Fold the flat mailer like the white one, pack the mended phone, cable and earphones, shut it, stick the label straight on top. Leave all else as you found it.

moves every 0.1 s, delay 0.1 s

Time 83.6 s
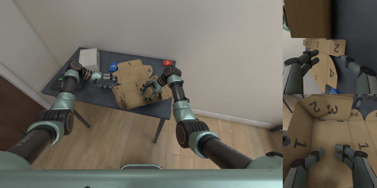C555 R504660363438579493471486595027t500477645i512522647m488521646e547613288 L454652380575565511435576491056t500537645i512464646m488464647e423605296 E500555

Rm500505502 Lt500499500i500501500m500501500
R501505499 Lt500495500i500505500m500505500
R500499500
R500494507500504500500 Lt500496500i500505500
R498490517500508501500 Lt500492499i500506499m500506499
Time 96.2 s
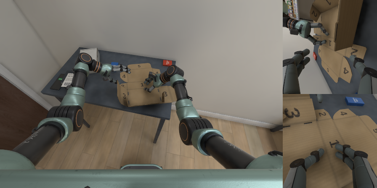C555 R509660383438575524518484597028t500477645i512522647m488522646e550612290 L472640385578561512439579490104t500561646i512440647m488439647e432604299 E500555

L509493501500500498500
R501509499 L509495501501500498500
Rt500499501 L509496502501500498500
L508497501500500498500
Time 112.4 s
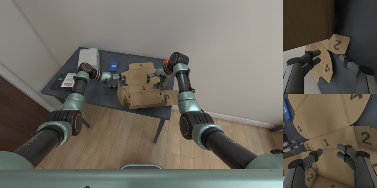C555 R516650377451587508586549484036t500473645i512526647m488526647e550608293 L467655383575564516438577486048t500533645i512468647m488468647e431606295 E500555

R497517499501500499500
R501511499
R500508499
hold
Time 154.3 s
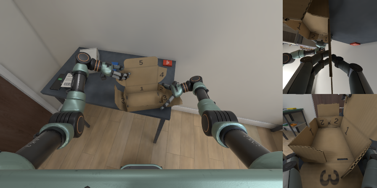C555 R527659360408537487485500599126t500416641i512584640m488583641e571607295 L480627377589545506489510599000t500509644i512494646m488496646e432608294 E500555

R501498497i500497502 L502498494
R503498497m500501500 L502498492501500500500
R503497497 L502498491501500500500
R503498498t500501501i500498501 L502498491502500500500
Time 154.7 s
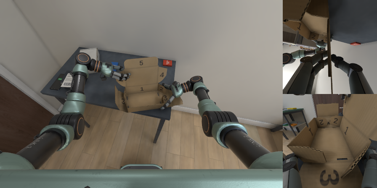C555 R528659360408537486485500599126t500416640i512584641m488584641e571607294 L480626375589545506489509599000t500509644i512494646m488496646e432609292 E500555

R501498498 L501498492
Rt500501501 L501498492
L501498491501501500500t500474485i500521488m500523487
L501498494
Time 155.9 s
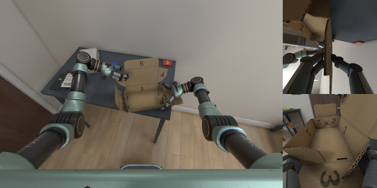C555 R527659360408537491490499599126t500410636i512587639m488587638e571610291 L480626374589545502494507600000t500509644i512494646m488496647e432608293 E500555

R500498498500499500500t500502501i500497502m500497502
R501498498500499501500t500510506i500494503m500494503 L500499497
R501498498500499501500t500521510i500487505m500487505 L501499495
R501498498500499501500t500531511i500477508m500479507 L501499494
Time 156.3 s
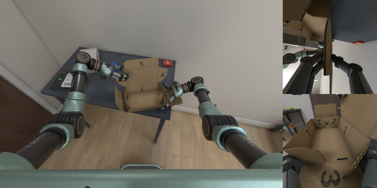C555 R527658360408537490489499599126t500412637i512583641m488583641e572609292 L480626374589545503494506600000t500509644i512494646m488496647e432609293 E500555

R501498498500498501500i500478507m500482506 L501499493501500500500
Rt500530508i500470509m500473508 L501499493
R501498498500498501500t500521507i500479508m500480507 L501498494
R501498497t500512505i500487506m500486506 L501498494
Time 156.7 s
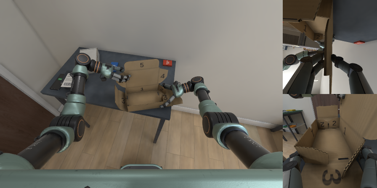C555 R528658360407535488487500599126t500427645i512573645m488574645e572608293 L481626371589545503494506600000t500509644i512494646m488496647e432611291 E500555

R501498497t500507503i500492504m500491504 L501499494
R500498497501498500500t500504502i500495503m500493503 L501499494501501500500
Rt500503501i500496502m500494502 L501499494m500524486
Rt500502501i500497501m500495502
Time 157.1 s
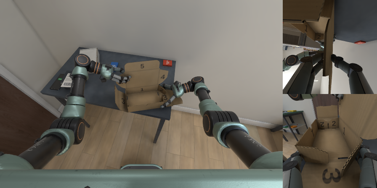C555 R529658360407535487486500599126t500424645i512575646m488574646e572607294 L481626369589545503494505600000t500509644i512494646m488496647e432612289 E500555

Rt500502501m500497501 L500499497
Rt500502501i500497501m500499501 L500499499
R499498499500500500500i500498501m500499500 L500499501
R498498499500502500500m500499500 L499499504500502500500
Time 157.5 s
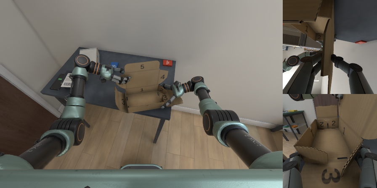C555 R529658360407535486485500599126t500421644i512575646m488574646e572606295 L481625368589545503495505600000t500509644i512494646m488496647e432613288 E500555

R496498500501503500500t500502501 L499499507500504500500
R495499500501504500500m500500501 L498499509500504500500
R495498501500505501500i500497501 L498499509499504500500
R495498500500504501500m500499500 L498499508498503501500
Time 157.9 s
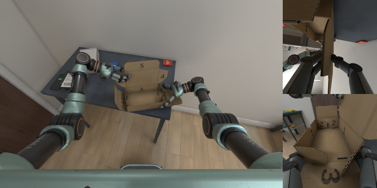C555 R528658360407535490489500599126t500421643i512577645m488575646e572609292 L480625371589545499499505600000t500509644i512494646m488496647e432609293 E500555

R496498500500503500500m500499500 L499499506497501501500
R497498500501502500500i500498501 L500499503496500501500
L500499500
hold
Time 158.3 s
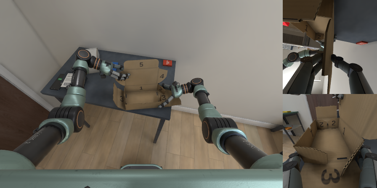C555 R526658361406534494494500600126t500420643i512577645m488575646e571611289 L480625374589545495501509600000t500509644i512495646m488496647e432604298 E500555

Ri500498501 Lt500475485m500525485
hold
Lt500484492i500513494m500516492
L501501499t500497499i500502499m500503499
Lt500501500i500499500m500499500
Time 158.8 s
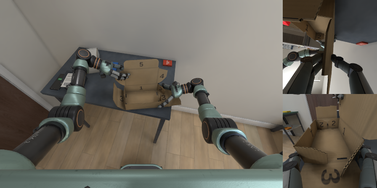C555 R526658361406534495494500600126t500420643i512577645m488575646e571611289 L480625374589545495501510600000t500509644i512494646m488495647e432604298 E500555

L501501498t500502500i500498500m500498500
Lt500503500i500497500m500497500
Lt500506500i500493500m500492499
Lt500517500i500485500m500482499
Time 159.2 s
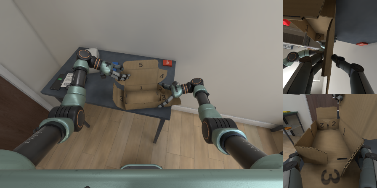C555 R526658361406534495494500600126t500420643i512577645m488575646e571611289 L480626374589545495501510600003t500512645i512492646m488492647e433604298 E500555

Lt500522500i500478500m500476499
Lt500526500i500473500m500473500
Lt500526500i500472500m500473500
Lt500526500i500471500m500473500
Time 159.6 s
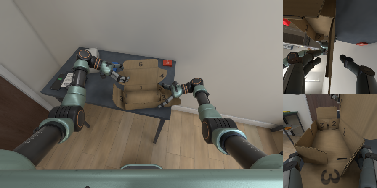C555 R526658361406534495494500600126t500420643i512578645m488575646e571611289 L480626374589545495501510600055t500538645i512467646m488466647e433604298 E500555

Lt500519500i500477500m500478500
Lt500511500
hold
L495496499
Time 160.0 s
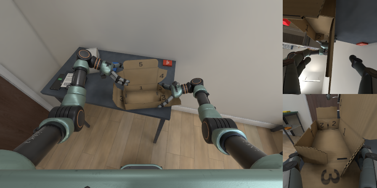C555 R526658361406534495494500600126t500420643i512578645m488575646e571611289 L480626374589545495501510600102t500561646i512441647m488441647e433604298 E500555

L489493500
L479488500
L470484501
L464481501
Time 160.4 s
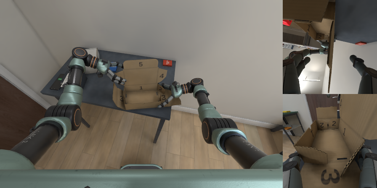C555 R526658361406534495494500600126t500420643i512578645m488575646e571611289 L474623375589546495501510600104t500561646i512440647m488440647e430603298 E500555

L463481500
L465487498495495500500
L467493497490490500500
L470502494483483501500
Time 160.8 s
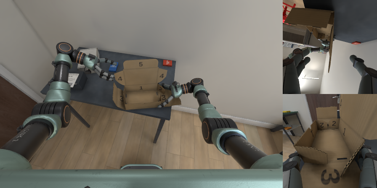C555 R526658361406534495494500600126t500420643i512578645m488575646e571611289 L459617375589545497497514599104t500561646i512440647m488440647e421599299 E500555

L472508491477478502500
L473513489474475502500
L474513490474475502500
L478514489474476500500
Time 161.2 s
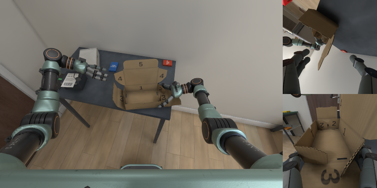C555 R526658361406534495494500600126t500420643i512578645m488575646e572611289 L448621373587549509467543584104t500561646i512440647m488440647e412604291 E500555

L484515488472477498500
L493515486472479494500
L501516484472480490500
L506518482471480488500
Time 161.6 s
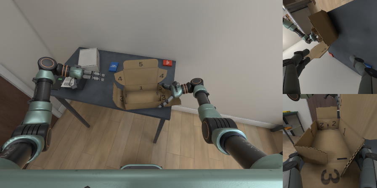C555 R526658361406534495494500600126t500420643i512578645m488575646e572611289 L442628368585550517449572547104t500561646i512440647m488440647e406608281 E500555

L508518482472481488500
L510518481474483488500
L514518482477485488500
L521517484485490490500
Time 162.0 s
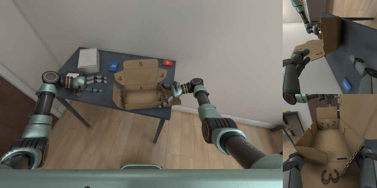C555 R526658361406534495494500600126t500420643i512578645m488575646e572611289 L446635361588542522456590503104t500561646i512440647m488440647e405614271 E500555

L529518486493495492500
L528514489499498495500
L522511491501500497500
L512506494501500498500
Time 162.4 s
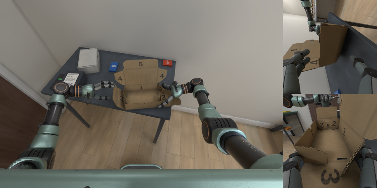C555 R526658361406534495494500600126t500420643i512578645m488575646e571611290 L456642356590536525466593491104t500561646i512440647m488440647e410620263 E500555

L505502497
hold
hold
L505496499500501498500
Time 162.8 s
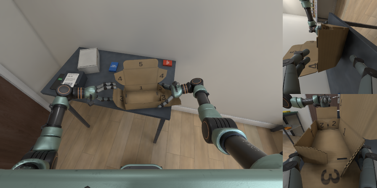C555 R526658361406534495494500600126t500420643i512578645m488575646e571611290 L458643355591534525467594491104t500561646i512440647m488440647e412621261 E500555

L511493499501502497500
L516492500502503495500
L519493500502504494500
L520495500501505494500
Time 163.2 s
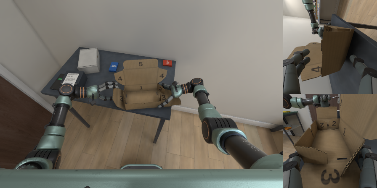C555 R526658361406534495494500600126t500420643i512578645m488575646e571611290 L463641356593529522472596494104t500561646i512440647m488440647e414622263 E500555

L520497501501506495500
L518498502501507495500
L515499503501507495500
L512500503501506496500
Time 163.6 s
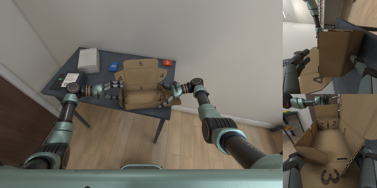C555 R526658361406534495494500600126t500420643i512579644m488576646e571611289 L470640356597521514479598497104t500562646i512440647m488440647e420622268 E500555

L509500502500505497500
L505500501500503498500
hold
hold
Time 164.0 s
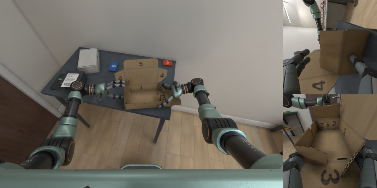C555 R526658361406534495495500600126t500420643i512579644m488576646e571611289 L473640357598518508483598498104t500561646i512440647m488440647e424620273 E500555

Lt500501500
Lt500495500i500504500m500503500
L501501500t500487500i500512500m500511500
L501502501t500488500i500512500m500511500
L501502500i500512500m500511500
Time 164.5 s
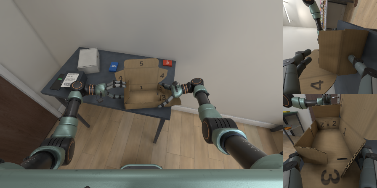C555 R526658361406534495495500600126t500420643i512579644m488576646e572611289 L473641357598518508482598498091t500555645i512447647m488446647e424620273 E500555

L501502499501501499500t500494500i500512500m500511500
L501503499t500494500i500512500m500511500
L501503500t500493500i500505500m500510500
L501503500t500491500i500505500m500505500
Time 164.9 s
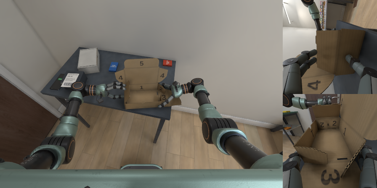C555 R526658361406534495495500600126t500420643i512579644m488576646e572611289 L473642357598518508482598499074t500550645i512459647m488458647e424620274 E500555

L501503499t500490501m500503500
L501503499t500499501m500503500
L501503499500500500500t500488499i500511498m500511498
L502502500500500503500t500477496i500519496m500519496
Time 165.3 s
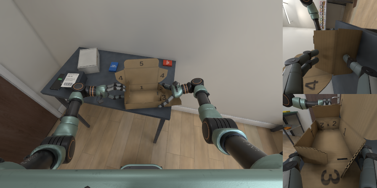C555 R526658361406534495495500600126t500420643i512579644m488576646e572611289 L473645357598518508482598499062t500544646i512464647m488464647e424620275 E500555

L504502500500500507500t500469493i500521495m500521495
L506501501499500513500t500502501i500491502m500491502
L508501502499500517500t500514503m500484503
L509500504499500520500t500520504i500482503m500480503
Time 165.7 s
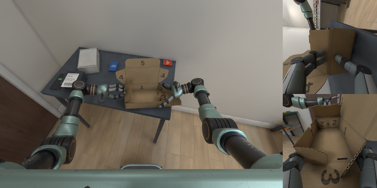C555 R527658361406534495495500600126t500420643i512579644m488576646e572611289 L474646358595531507469595497035t500527644i512475645m488474645e425620274 E500555

L509500504498500521500t500513502i500492501
L508500504498499522500i500496500m500498500
L508501504499500522500t500502500i500501500
L508501504499500521500t500492498i500506499m500506499
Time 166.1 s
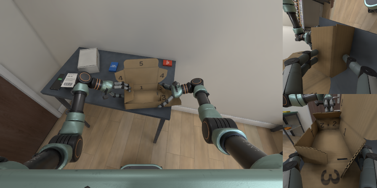C555 R526658361406534495495500600126t500420643i512579644m488576646e571611289 L477648360581558506442581495064t500543647i512462647m488461647e430620276 E500555

L506501503498500519500t500491498
L504500502499499512500t500492499
L502500500500500505500t500494500i500505500m500503500
L500500499t500494500m500503500
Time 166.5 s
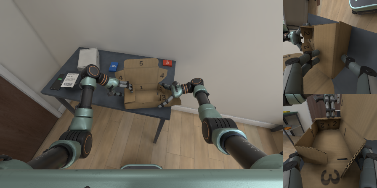C555 R526658361406534495495500600126t500420643i512579644m488576645e571611289 L478649361567574505426567494054t500538645i512466646m488466646e439619279 E500555

Lm500503500
Rt500502501i500497502m500499500 L500499500500500500500t500494500i500505500m500503500
Rt500501500i500499500m500499500 L501501502500500504500t500494499
Rt500499500i500500499m500501500 L501502505500501508500t500494499i500506499m500503500
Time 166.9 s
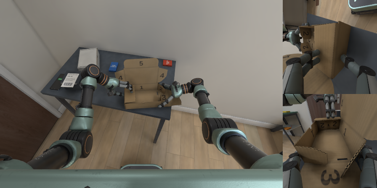C555 R526658361406534495495500600126t500420643i512580644m488576645e571611289 L478649361566575505425566494052t500536646i512467647m488467646e439619279 E500555

Rt500498499i500501499m500502499 L502503504500501510500t500494499i500506499m500504500
L502504502499500510500
L501504499499500510500t500495500i500505500m500504500
L501504499499500510500t500495500
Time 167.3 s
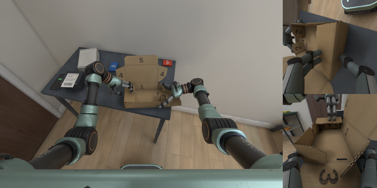C555 R526658361406534495495500600126t500418642i512584641m488578644e571611289 L478650362555583504417555494045t500532645i512471646m488470646e444618282 E500555

Ri500496502 L501505499500500509500i500505500m500504500
L500505499500500508500t500496499i500505499m500505499
Ri500495503 L500506499499500507500t500496499i500505499m500505499
Rt500506503m500498501 L500506499499500506500t500496500
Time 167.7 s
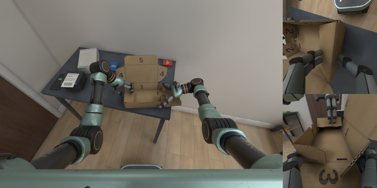C555 R526658361406534495495500600126t500417642i512584641m488578644e571611289 L478652363544590503411544494037t500529645i512474646m488474646e449617282 E500555

Rt500511505i500492504m500494503 L499506499500500506500i500504500
Rt500516506i500487505m500490504 L499506498500500505500t500497500m500503500
Ri500486506m500490504 L498507498499500503500
Rt500512504i500488505m500491503 L498508498499500502500i500504500
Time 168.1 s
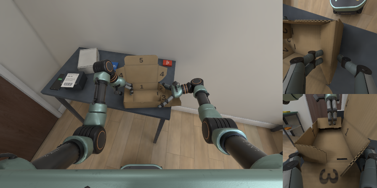C555 R526658361406534495495500600126t500422644i512583642m488576645e571611290 L477653363537593503407537494033t500526645i512476646m488475646e452616283 E500555

Ri500488505 L497509498
Rm500491503 L496511498
L495514498
Rm500492503 L493516498t500498500i500503500m500503500
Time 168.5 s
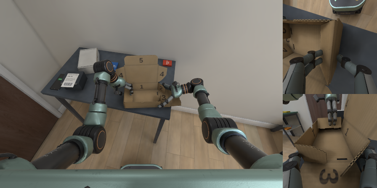C555 R526658362406534495495500600126t500422643i512582642m488576645e571611290 L477654363537593503407537494033t500525644i512475646m488474646e452616284 E500555

Rt500510504i500490505 L493517498499500502500i500504500m500503500
Rt500509504m500493503 L493517498
Rt500508503i500491504 L493517498498499504500
Rt500507503m500495502 L494517498498499507500
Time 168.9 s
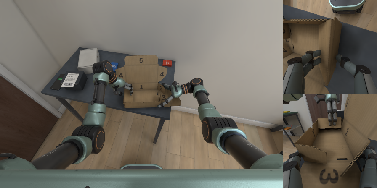C555 R526658362406534495495500600126t500422643i512583642m488576645e571611291 L476655364538592504408538495035t500524644i512471645m488471645e451616284 E500555

Rt500505502i500492503m500496501 L495518498498499509500
Rt500504502i500493503 L496518497498499510500
Ri500492504m500495502 L495518497
Rt500508503i500489505m500493503
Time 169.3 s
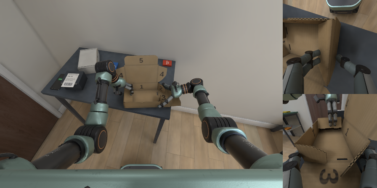C555 R526658362406534495495500600126t500421643i512583641m488576645e571611291 L476655364531595504405532495037t500523644i512470645m488469645e453616284 E500555

Rt500512505i500487506m500490504
R498500500500500500500 L498500500500500500500
hold
hold
Rt500513505m500492503 Lt500498499i500505500m500504500
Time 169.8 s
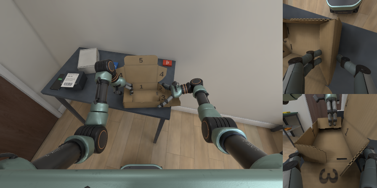C555 R525658362406533495495501600126t500421643i512581642m488575646e571611290 L476654363533594504406533495035t500524645i512473646m488472646e454616283 E500555

L499503498
Rt500508503i500492504m500496502 L498506498
R501498499500499499500t500505502i500494503m500497501 L495516497498499504500
R502498499t500503501i500495502m500498500 L493522495497499506500
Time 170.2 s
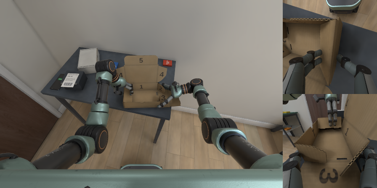C555 R525658361406534495495500600126t500421643i512582642m488576645e571611290 L477654363532595504405532495034t500525644i512473646m488473646e454616283 E500555

Rt500502500i500495502m500499500 L493522495t500499500i500506499
Rt500501501i500496502 L494520495m500507500
Rt500501501
R500499501501500499500i500498501m500500501
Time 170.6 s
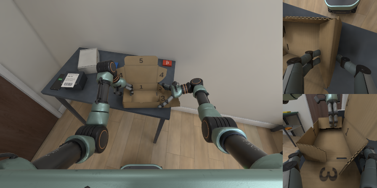C555 R526658362406534494494501600126t500421643i512582642m488576645e571611291 L476656364529596504405530494037t500524644i512470645m488469645e454615284 E500555

Rm500501500
hold
Rt500504502i500496502m500498501 L495516496498500503500i500506500m500505500
Rt500509504i500492504m500494502 L496512497498501500500i500502500m500501500
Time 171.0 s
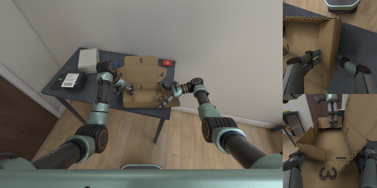C555 R526658362406535494494500600126t500420643i512582642m488577645e571611291 L476656364530595504405530494037t500524644i512470645m488469645e454615284 E500555

Rt500515505i500487505m500489503 L497508498498502497500i500501500m500501500
R498499499501501500500t500516505i500487505m500490503 L498502499498503495500i500501500
R497499497t500519507i500486506m500490504 L500497500499503494500
R497499495500501500500i500487505 L501492500500503493500m500502500
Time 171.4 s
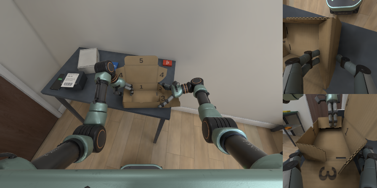C555 R526658361406535495495500600126t500421643i512579643m488573646e571611290 L476656363535594502406535496039t500524644i512468645m488467645e452615284 E500555

R498499495500502500500m500489504 L502490500501503493500m500502500
R498499495t500514504i500495502 Lt500499500i500499501m500499501
R498500496500502500500t500510503i500499501m500492503 L502497499500501498500t500494499i500501501m500502501
Rt500507502i500501500m500494502 Lt500488497i500505500m500506500
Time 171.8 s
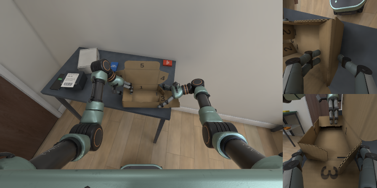C555 R526657360406535496496500600126t500425646i512573646m488573647e572614286 L476654364542591501409542499043t500528645i512468645m488468646e449615285 E500555

Rt500505502i500501500m500494502 Lt500484496i500508499m500509499
Rt500504502i500501500m500495502 Lt500487496i500506499m500507499
Rt500504502 Lt500491498i500503500m500504499
Rt500505502 Lt500495499i500499500m500500499
